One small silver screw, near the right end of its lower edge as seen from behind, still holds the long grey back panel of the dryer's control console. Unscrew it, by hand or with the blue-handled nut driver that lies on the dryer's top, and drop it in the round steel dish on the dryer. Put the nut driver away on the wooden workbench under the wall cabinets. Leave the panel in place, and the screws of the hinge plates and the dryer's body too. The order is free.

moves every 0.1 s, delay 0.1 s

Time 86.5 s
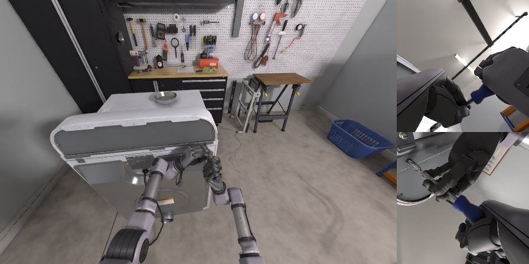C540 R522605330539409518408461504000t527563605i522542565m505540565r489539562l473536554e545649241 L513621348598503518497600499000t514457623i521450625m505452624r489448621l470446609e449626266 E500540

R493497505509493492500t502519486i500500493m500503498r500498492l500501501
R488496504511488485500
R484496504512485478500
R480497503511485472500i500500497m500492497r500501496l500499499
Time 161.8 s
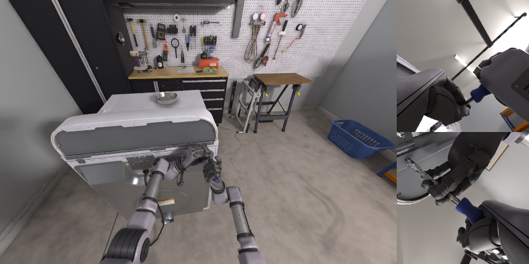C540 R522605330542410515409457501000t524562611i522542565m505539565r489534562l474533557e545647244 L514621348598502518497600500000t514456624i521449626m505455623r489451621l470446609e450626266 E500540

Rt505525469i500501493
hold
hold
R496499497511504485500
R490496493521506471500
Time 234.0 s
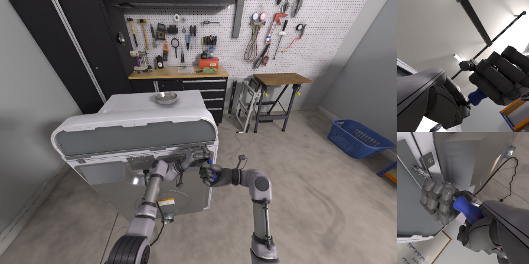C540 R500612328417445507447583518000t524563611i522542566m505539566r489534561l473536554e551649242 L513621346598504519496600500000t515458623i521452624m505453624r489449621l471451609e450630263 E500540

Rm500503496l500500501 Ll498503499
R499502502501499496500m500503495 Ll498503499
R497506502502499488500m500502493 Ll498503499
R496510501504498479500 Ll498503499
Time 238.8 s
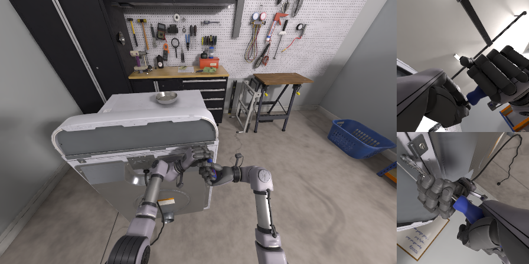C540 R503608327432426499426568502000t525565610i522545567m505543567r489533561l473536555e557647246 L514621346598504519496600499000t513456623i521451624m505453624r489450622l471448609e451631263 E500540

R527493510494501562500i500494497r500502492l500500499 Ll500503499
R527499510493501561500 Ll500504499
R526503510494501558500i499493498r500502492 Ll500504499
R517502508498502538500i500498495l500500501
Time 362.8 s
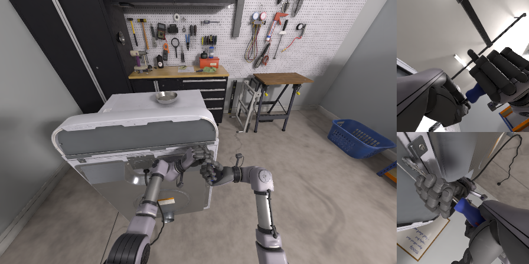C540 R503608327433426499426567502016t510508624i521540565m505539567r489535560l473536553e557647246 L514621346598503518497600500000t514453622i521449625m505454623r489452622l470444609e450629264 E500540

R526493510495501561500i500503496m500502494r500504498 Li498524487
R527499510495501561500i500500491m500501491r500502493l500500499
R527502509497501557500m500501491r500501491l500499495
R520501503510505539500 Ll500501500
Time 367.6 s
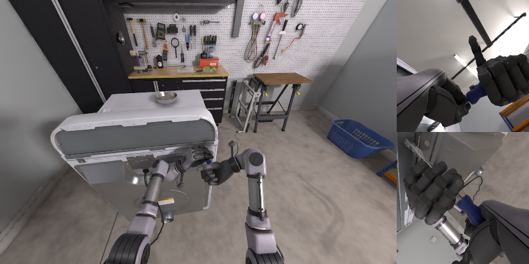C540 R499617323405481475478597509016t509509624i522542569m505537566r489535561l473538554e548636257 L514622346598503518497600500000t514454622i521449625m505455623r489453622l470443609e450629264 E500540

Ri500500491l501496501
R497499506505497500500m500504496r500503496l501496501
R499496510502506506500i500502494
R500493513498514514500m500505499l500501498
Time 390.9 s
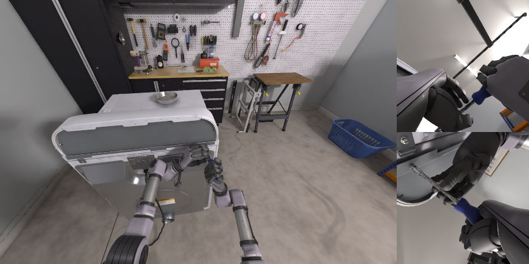C540 R523606330538410520408462505000t520564607i522541565m505541569r489537563l473537555e547650239 L511620346598503518497600499020t515471625i522436626m505436625r488435621l468435609e449630263 E500540

L486500502500495501500
L487501504500490500500
L492503506500486500500
L497504508500484500500
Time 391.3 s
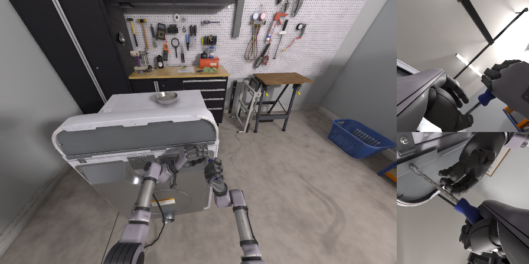C540 R523606330538410520408462505000t520564607i522541565m505541569r489537563l473537555e547650239 L505621346597504525496600499020t515471625i522436626m505436625r488435621l468435609e446636259 E500540

L500504509500483500500
L500505509501482500500
L500505509501482500500
L499505510500482499500
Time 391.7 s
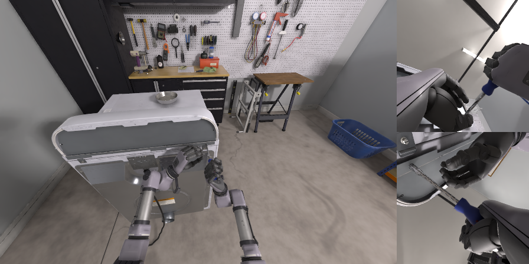C540 R523606330538410520408462505000t520564607i522541565m505541569r489537563l473537555e547650239 L503623349588504548496600498020t515471625i522436626m505436625r488435621l468435609e448643250 E500540

L499503511500486499500
L500501511500491500500
L500500511
L500500509
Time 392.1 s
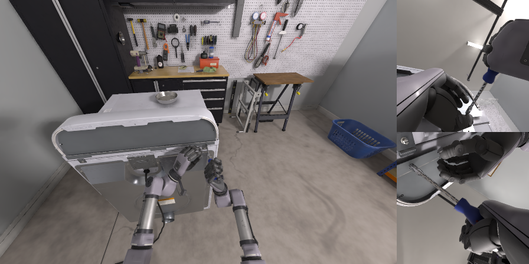C540 R523606330538410520408462505000t520564607i522541565m505541569r489537563l473537555e547650239 L502625353576504564497600497020t515471625i522436626m505436625r488435621l468435609e451647245 E500540

L499499508
L500498507501499500500
L500498506
L500499506500500500500
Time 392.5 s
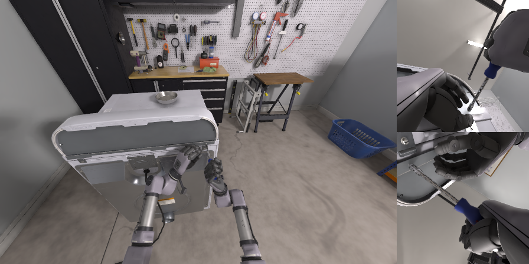C540 R523606330538410520408462505000t520564607i522541565m505541569r489537563l473537555e547650239 L502625355576504565497600497020t515471625i522436626m505436625r488435621l468435609e450646247 E500540

hold
hold
Ll500498500
R501502507499505497500
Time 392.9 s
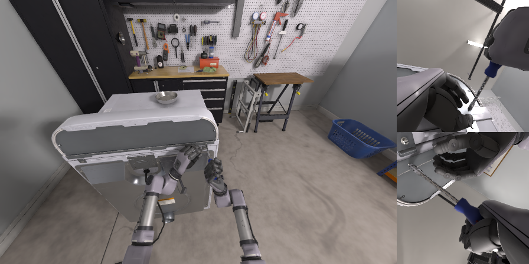C540 R523606330538410520408462505000t520564607i522541565m505541569r489537563l473537555e547650240 L502625356575504566497600498020t515471625i522436626m505436625r488435621l468436609e450645247 E500540

R497499506503503486500
R492497505506502475500
R490497505506503469500 Ll500498501
R489499506506504468500
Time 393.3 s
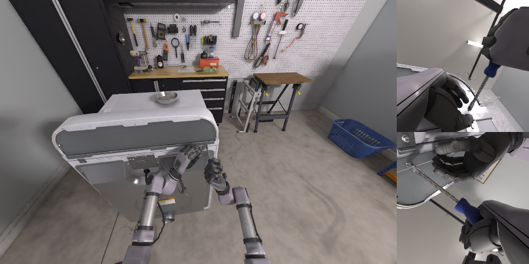C540 R520605329522404515402478502000t520564607i522541565m505541568r489537563l473538556e551650241 L502625356575504566497600498020t515471625i522436626m505436625r488435621l468435609e450645247 E500540

R489500505505504469500t506519482i500501499m500496494r500500493l501497498 Ll499497501
R490500506505504471500i500501498r500502491l501495497 L501498505
R494501506504505480500i500501497m500495494r500502491l501495497
Ri500502494m500497493r500504495
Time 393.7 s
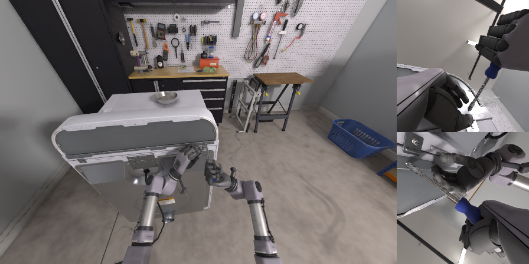C540 R513605329482402509402519502000t521565606i522541565m505541566r489534557l473535553e557650241 L502626356575504566497600498020t515471625i522436626m505436625r488435621l468435610e450645247 E500540

Ri500502493m500499492r500505500l500502501
Rm500501492r499507504l499506503 Ll499497500
R501499506503502497500
R495501505504502485500i500502498m500504501r499507503
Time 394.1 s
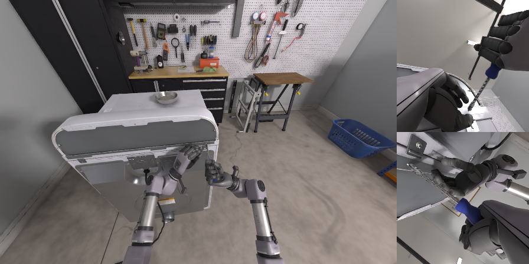C540 R512605328475404509403526503000t521564606i522540564m505538564r489533557l474534554e558650241 L502626356575504566497600498020t515471625i522436626m505436625r488435621l468435609e450645247 E500540

R490503505506503471500i500503496m500507501r499507503l499505500
R488504505508503464500i500503495m500507502r499507502
R489505505508503465500i500502494m500507501r500505499l499504499
R493504506506503476500i500502493m500505499r500503495l499503498 Ll499497500
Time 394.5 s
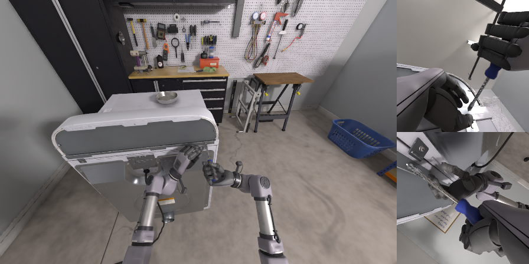C540 R507607328446416504416554505000t521565606i522541564m505540566r489538563l473537555e559649243 L502626356575504566497600497020t515471625i522436626m505436625r488435621l468435609e450645247 E500540

Rm500504497r500501492l500502497
hold
hold
R501499507 L501497500
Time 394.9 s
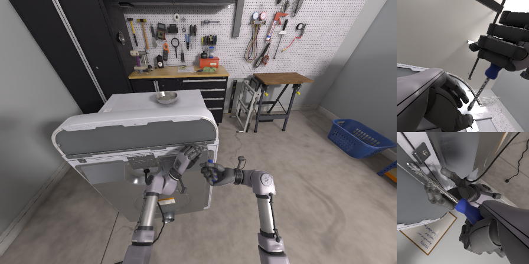C540 R505609327431428502428569507000t521565606i522541564m505542568r489535560l473536553e558648244 L502626356575504566497600497020t515471625i522436626m505436625r488435621l468434609e450645247 E500540

L502497495500502500500
L503497491500506500500l500500501
L503495492501510500500l500502500
L503493494501514500500
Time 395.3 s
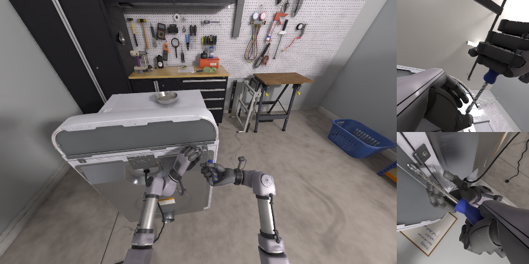C540 R505609327431428503428569507000t521565606i522541564m505542568r489535560l473536553e558648244 L503625353577504563497600497020t515471625i522436626m505436625r488435621l468432609e451647245 E500540

L504492496500517500500l500502500
L505492497500518499500l500501500
L505492497500518499500
L504492497501518500500
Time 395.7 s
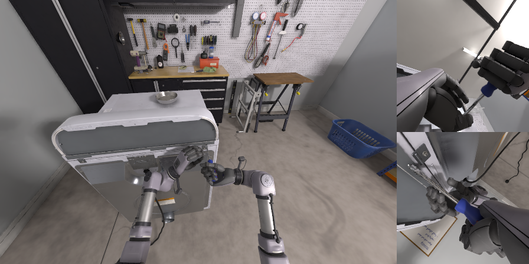C540 R505609327430428503429570507000t521565606i522541564m505542568r489535560l473536553e558648244 L505623349589504545497600498020t515471625i522436626m505436625r488435621l468434609e448643251 E500540

L505493498501517500500
L509494500500514500500
L513495502500510500500
L515497503
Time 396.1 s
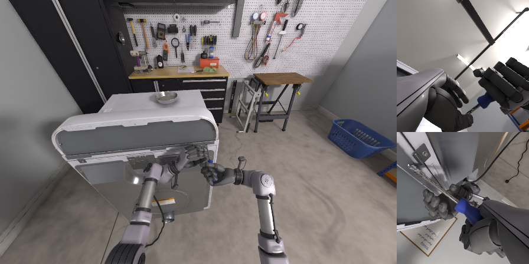C540 R505609327430428503429570507000t521565606i522541564m505542568r489535560l473536553e558648244 L507620345597503522497600499020t515471625i522436626m505436625r488435621l468435609e448634260 E500540

L513498505
L508499504
hold
hold
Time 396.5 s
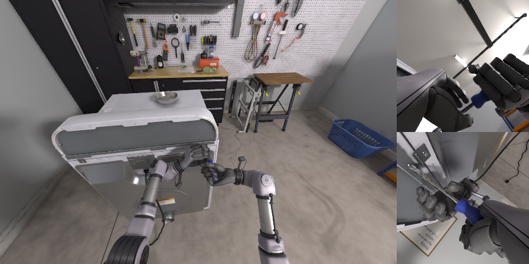C540 R505609327430428503429570507000t521565606i522541564m505542568r489535560l473536553e558648244 L512620346598503518497600500020t515471625i522436626m505436625r488435621l468435609e450630263 E500540

hold
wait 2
L500498505
L500498506
hold
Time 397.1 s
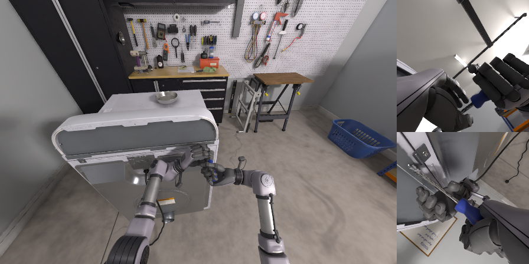C540 R505609327430428503429570507000t521565606i522541564m505542568r489535560l473536553e558648244 L512620346598503518497600499020t515471625i522436626m505436625r488435621l468435609e450630263 E500540

hold
hold
Lt500497500i500504500m500502500r500502500l501503500
Lt500495500i499506500m500504500r500504500l501505500
Lt500495500i499506500m500505500r500504500l501505500
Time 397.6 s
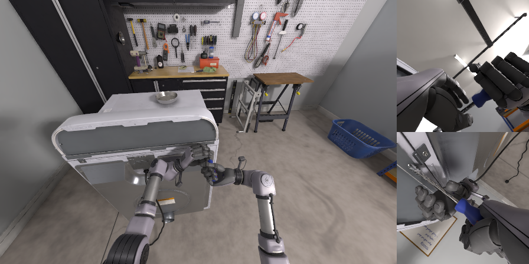C540 R505609327430428503429570507000t521565606i522541564m505542568r489535560l473536553e558648244 L512620346598503518497600499017t515469625i522438626m505437625r488436621l468436609e450630264 E500540

Lt500495500i499506500m500505500r500505500l501505500
Lt500495500i499506500m500505500r500504500l501505500
Lt500499499i499507499m500505500r500505500l501505500
Lt500500499m500505500r500505500l501505500
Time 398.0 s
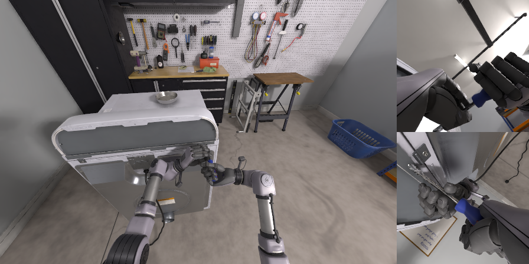C540 R505609327430428503429570507000t521565606i522541564m505542568r489535560l473536553e558648244 L512620346598503518497600499005t515465625i521446626m505443625r488442621l470443609e450630264 E500540

Lm500505500r500505500l501504500
Lt500496500m500500499r501506500l501504500
Lt502481494i499508497m500502498r501506500l501504500
Lt504466484i499517492m500506496r500505498
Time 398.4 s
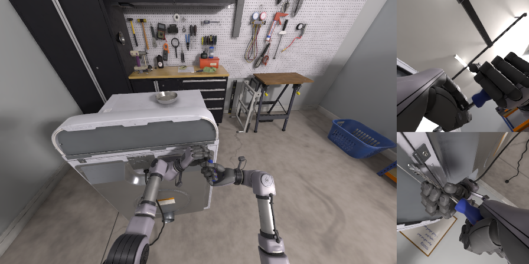C540 R505609327430428503429570507000t521565606i522541564m505542568r489535560l473536553e558648244 L512620346598503518497600499001t515464624i521450625m505447624r489448622l471448610e450630264 E500540

Lt506458475i498521488m500509495r501508496
L500497503t507461476i498521488r501509496
L499496504i498522488m500508496r501509496l500501500
L498496504t508464478i498520489l500502500
